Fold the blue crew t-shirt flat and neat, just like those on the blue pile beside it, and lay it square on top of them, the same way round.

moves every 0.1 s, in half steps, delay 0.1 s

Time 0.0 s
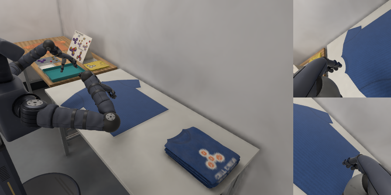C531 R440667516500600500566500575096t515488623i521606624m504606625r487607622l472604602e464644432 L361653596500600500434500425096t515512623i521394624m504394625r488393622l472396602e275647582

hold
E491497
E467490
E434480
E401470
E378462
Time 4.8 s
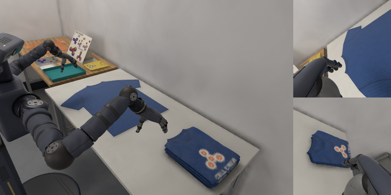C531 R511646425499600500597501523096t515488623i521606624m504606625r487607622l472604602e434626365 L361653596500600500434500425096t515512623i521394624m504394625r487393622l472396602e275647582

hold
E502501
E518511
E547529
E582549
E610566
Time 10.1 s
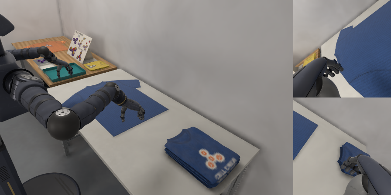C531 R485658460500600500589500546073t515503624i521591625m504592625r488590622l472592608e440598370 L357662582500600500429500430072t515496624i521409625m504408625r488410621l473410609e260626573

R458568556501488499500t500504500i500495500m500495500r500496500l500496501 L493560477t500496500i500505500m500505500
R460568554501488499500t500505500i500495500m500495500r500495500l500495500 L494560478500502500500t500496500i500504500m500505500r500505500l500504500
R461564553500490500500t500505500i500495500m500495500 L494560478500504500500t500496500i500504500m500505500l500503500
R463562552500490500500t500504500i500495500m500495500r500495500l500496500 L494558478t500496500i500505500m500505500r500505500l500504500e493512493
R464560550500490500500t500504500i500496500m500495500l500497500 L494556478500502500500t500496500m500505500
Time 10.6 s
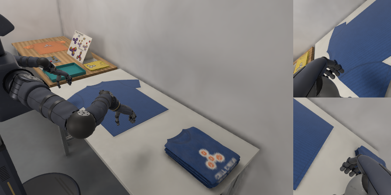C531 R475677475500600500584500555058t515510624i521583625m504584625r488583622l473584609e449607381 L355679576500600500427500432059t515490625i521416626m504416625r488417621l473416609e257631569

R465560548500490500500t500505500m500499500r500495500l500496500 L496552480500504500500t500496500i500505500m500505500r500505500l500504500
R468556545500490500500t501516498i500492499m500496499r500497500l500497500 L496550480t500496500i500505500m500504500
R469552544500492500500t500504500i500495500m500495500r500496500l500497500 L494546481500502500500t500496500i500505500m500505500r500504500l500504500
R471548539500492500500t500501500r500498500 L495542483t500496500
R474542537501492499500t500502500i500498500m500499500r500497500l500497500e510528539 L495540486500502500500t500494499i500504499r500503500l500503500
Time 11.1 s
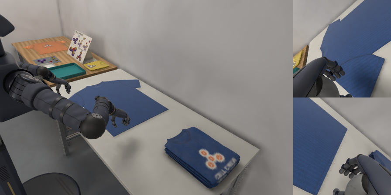C531 R466692488500600500578500562040t515520624i521575625m504577625r488577622l473579609e455619394 L354693570500600500425500434046t515484625i521423626m504423625r488423622l473421609e256635567

R477538531501494499500t500500501i500499500m500498500 L497536487t500498500i500502500m500502500
R481532527500496500500t500506500i500497500 L496530490t500493499i500504499m500502499
R489520515t500498500i500500501 L499516493t501484497i500509499m500505499
R496506504500498500500i500501500 L500504497t500501500i500499500m499500500
Ri500501500 L499500499m500499501
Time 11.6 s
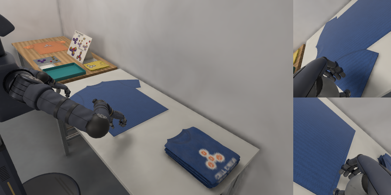C531 R461700494500600500576500565037t515522624i521573626m504575625r488575622l472577609e457626402 L353700568500600500425500434027t516471623i521431624m504428624r488425622l472423609e255639565

Li500495501
R500500500 L500502500
R500512500 L500512500
R500524500 L499524501
R500532500 L497534500500502500500
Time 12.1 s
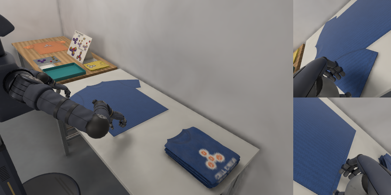C531 R461702494500600500575500566040t515519624i521574625m504575625r488575622l472577609e457626402 L353702568500600500425500434039t515481624i521426625m504426625r488425622l472423609e255639564

R499536499 L499536499
R499534499 L499534499
R500528500501500501500 L500528500
R500516500 L499516501
hold
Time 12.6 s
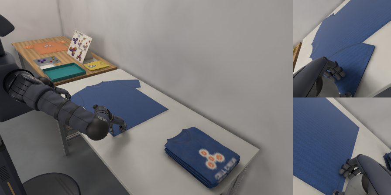C531 R461711494500600500575500566040t515519624i521574625m504574625r488575622l472577609e456630404 L353711568500600500424500435039t515481624i521426625m504426625r488425622l472423609e256643562

hold
R499500499 L500500500
R501502499 L500502500
R501506499
R500506500 L500502500
R499506501 L500502500
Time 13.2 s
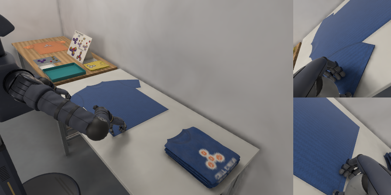C531 R461711494500600500575500566040t515519624i521574625m504575625r488575622l472577609e456630404 L353711568500600500424500435039t515481624i521426625m504426625r488425622l472423609e256643562

R500506500 L500502500
R499504499 L500502500
L500502500
L500502500
R500506500 L500502500
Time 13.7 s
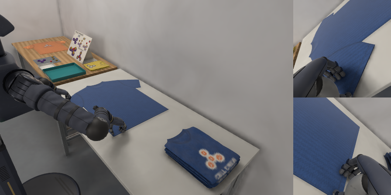C531 R461712494500600501576500566040t515519624i521574625m504574625r488575622l472577609e456631404 L353712568500600500424500435039t515481624i521426625m504426625r488425622l472423609e256643562

L500502500
hold
Ri501501500m499500501
Rt500501500
hold
L500502500m499500500
Ri500501500m500501501
L500504500
Rt499500501
Rr500497500l500497500 L500504500500500500500r500503500l500503500
Rt500508499i500496500m500498500r500494500l500493500 Lt500492499i500504499m500502499r500506500l500506500
R499506499t501516496i499492499m500495499r500494500 Lt501484497i500508498m501504499l500506500
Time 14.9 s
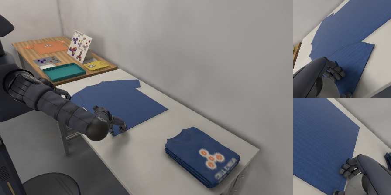C531 R461712494500600501575499566039t515520625i521574625m504574625r488574622l472576609e456631404 L353712567500600500424500435040t515481624i521426625m504426625r488426622l472424609e256643562

Rt501518496i499491499m500494499r500495500l500495500 Lt501479495i500511498m501506499
Ri500492499m500495499r500496500l500497500 Lt502481495i500511498m500506499r500503500l500503500
Rt500504500m500496500r500496500l500496500 L500504500i500509499m500506499r500504500l500503500
Rt500498501i500498500r500496500l500496500 Lt500499501i500504500m500504500r500505500l500505500
Rt499496502r500496500l500496500 Lt499505503r500505500l500505500
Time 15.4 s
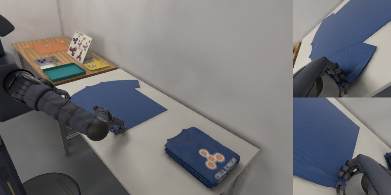C531 R461712494500600501575500566013t516538621i521564624m504567624r488566622l472568609e456631404 L353713568500600500424500435005t517457619i521438623m504434623r488433622l472431609e256644562

R499506499t499495502i500500501m500499501l500497500 Lt499508503i500499501m500501501r500504500l500505500
Ri500501501r500498500l500498500 L500504500t499506502r500504500l500504500
Rt500497501 Lt499505502m500500501
Rt500496500i500502500m500501500r500501500l500501500 Lt499505501i500497501m500499501r500499500l500499500
Rt500495501i500503501m500502501r500505500l500505500 Lt499507501i500495501m500497501r500494500l500494500
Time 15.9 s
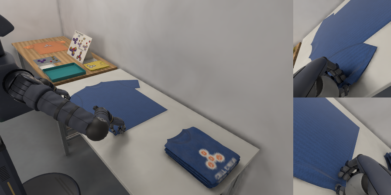C531 R461712494500600501575499566017t515533623i521564625m504565625r488561622l472563609e456631404 L353712568500600500424501435011t516465622i521439624m504437624r488440622l472438609e256644562

Rt500494501i500504501m500503501r500507500l500507500 Lt500509501i500493501m500495501r500492500l500492500
Rt500494501i500504501m500503501 Li500493501l500493500
Ri500504501m500503501 Lt500506501i501494501m500495501
R500506500t500496500i500504500 Lt500505501i501495501
Ri501504500m500503500 L501504501i501495501r500499500
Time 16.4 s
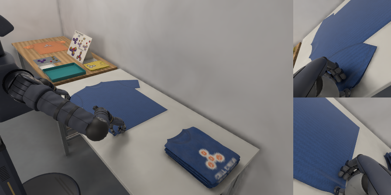C531 R461712494500600501575499566024t515527624i521566625m504567625r488568622l472570609e456631404 L353712567501600500424501435024t515473624i521434625m504433624r488432622l472430609e256644562

Rt500499500i500501500m500501500r500497500l500497500 Lt500500501i500499501m500500501r500501500l500502500
Rt500507499i500496500m500499500r500493500l500493500 Lt501491499i500503500m500501500r500504500l500505500
Rt501517496i500491498m500496499 Lt502479495i499509498m500504499
Rt502525492i500487496m500494498 L500504500t503473490i499513496m500507498r500504500l501504500
Rt502523491i499487496m500494498 Lt502480493i499511497r500503500l501503500
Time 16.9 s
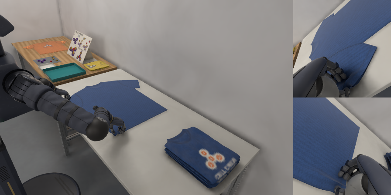C531 R461712494500600501576500566018t515532623i521564625m504566624r488563622l472565609e456631404 L353712568500600500424500435016t516466623i521436625m504433624r488435622l472433609e256644562

R499506499t501514495i499492498r500499500l500499500 L500502500t501492497m500505499r500504500l500503500
Rt501508497r500498500l500498500 L500504500t500496499i500505499m500502500l500503500
Rt501505499i500494499m501497500r500497500 L500504500t500500501i500504500r500503500l500503500
Rt500500501i500496500m501498501l501497500 Lt499503502i500502500m500500501r500502500
Rt500497502i500498500m500499501r500498500 Lt499505502i500501500r500502500l500502500
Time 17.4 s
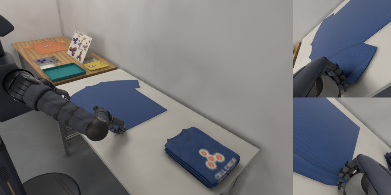C531 R461712494500600501575499566002t516543620i520559624m504562623r488559622l472562609e456631404 L353712568501600500424501435001t516456621i520440624m504439623r488440622l473438609e256644562

Rt500497502r500498500l500498500 Lr500502500l500502500
Rt500496501i501500500r499500500l500501500 Lt500505502i500499501r499500500l499500500
Rt499493502i501502501m500499501r500503500l500503500 L499506499t499507502m500500501r500498500l500497500
R499508499t500499501i500501501m500501501r500499500l500499500 Lt500501501m500499501r499500500l501500500
Rt500506499i500499500m500500501r500499500 Lt501492497i500502499m500501500r500501500l500501500
